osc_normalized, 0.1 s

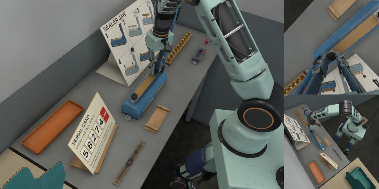R 301 -400 114, 0 0 -100, 78 62 0, 24. Base. Camera 359 462 841, -1 -69 -72, -99 -7 8

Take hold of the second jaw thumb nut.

[0.000, 0.000, 0.000, 0.000, 0.000, 0.056, 0.50, 0.000, 0.000, 0.000]
